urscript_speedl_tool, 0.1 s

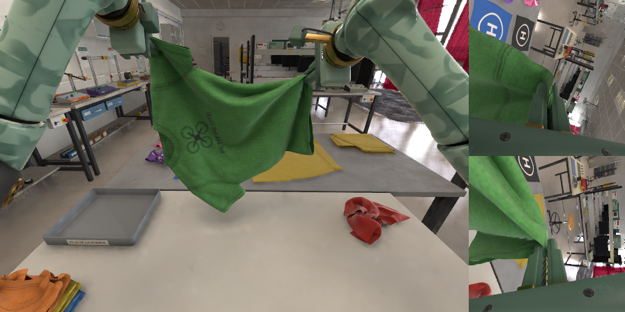R 182 51 523, -8 44 90, -3 -90 44, 4. L -179 -11 496, -1 39 92, -7 -92 39, 3. Base. Head 0 27. Camera 555, 0 46 89, 100 0 0

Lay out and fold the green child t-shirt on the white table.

speedl(in_tool([0.034, 0.056, 0.022, -0.19, 0.11, 0.00]), a=5) # right
rq_move(241) # right
speedl(in_tool([0.034, 0.006, 0.000, -0.04, 0.11, -0.01]), a=5) # left
rq_move(247) # left
set_base([0.000, 0.000, 0.00])
set_head([0.00, 0.00])
